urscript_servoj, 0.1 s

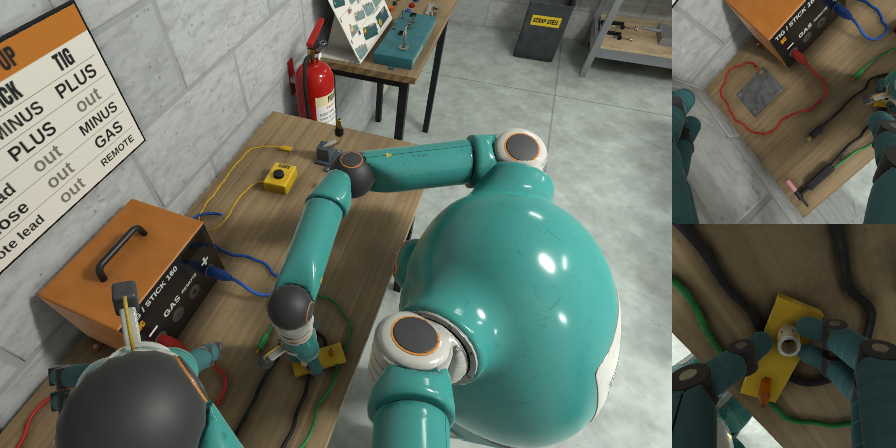R joints 119 -7 -75 76 -89 87 -57, 266 253 36, 0 0 -100, 96 -27 0, 18, tips 0 -18 146, 12 17 147, -12 18 147. L joints 107 138 -39 108 -52 95 -115, 297 446 423, 60 -10 -80, -55 -77 -31, 126, tips 0 75 145, 12 -74 147, -12 -74 147. Torso joints 426. Base. Camera 31 453 840, 36 -52 -78, -84 -54 -3
servoj([2.0828, -0.1305, -1.3176, 1.3198, -1.5520, 1.5203, -0.9874]) # right
rq_move(218) # right
set_thumb([0.000, -0.018, 0.146]) # right
set_index([0.012, 0.017, 0.147]) # right
set_middle([-0.012, 0.018, 0.147]) # right
servoj([1.8639, 2.4137, -0.6770, 1.8906, -0.8994, 1.6520, -2.0082]) # left
rq_move(0) # left
set_thumb([0.000, 0.075, 0.145]) # left
set_index([0.012, -0.074, 0.147]) # left
set_middle([-0.012, -0.074, 0.147]) # left
set_torso([0.426])
set_base([0.000, 0.000, 0.0000])

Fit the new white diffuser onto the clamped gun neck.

rq_move(238) # right
set_thumb([0.000, -0.012, 0.146]) # right
set_index([0.012, 0.011, 0.147]) # right
set_middle([-0.012, 0.013, 0.147]) # right
